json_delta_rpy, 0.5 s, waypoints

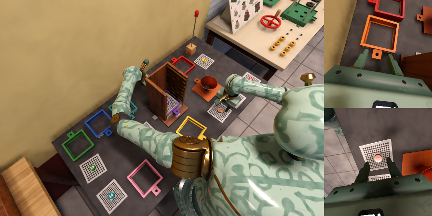R 449 23 63, -1 0 -100, 59 81 -1, 48. L 602 428 59, 47 -42 -77, -67 -74 -1, 54. Base. Camera -30 300 895, 47 6 -88, 10 -100 -1

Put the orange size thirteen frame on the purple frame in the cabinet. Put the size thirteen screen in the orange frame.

{"right": {"position": {"x": 3.0, "y": -3.6, "z": -44.6}}, "left": {"position": {"x": 7.2, "y": -7.1, "z": -42.5}, "rotation": {"roll": 0.0, "pitch": 0.0, "yaw": -0.5}}}
